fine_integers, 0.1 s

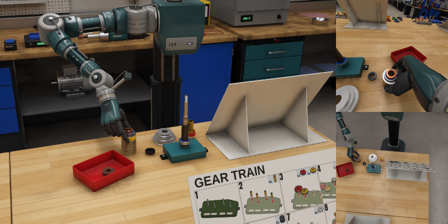R 484 -268 925, 15 47 -87, 95 -30 1, 29, tips 15 16 124, 16 76 125, 6 44 68, -10 40 61, -21 40 55. Base. Camera 1736 -421 1583, -89 21 -41, 22 97 1
48439,-26793,92528,-22344,-16487,-6018,2907,1509,1566,12436,1583,7590,12530,639,4355,6806,-957,4000,6081,-2075,4032,5513,0,0,0

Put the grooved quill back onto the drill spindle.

48507,-26786,92532,-22347,-16506,-6037,1436,1717,4613,11716,1863,4802,11811,639,4357,6599,-960,3996,5851,-2046,4043,5387,5,8,2
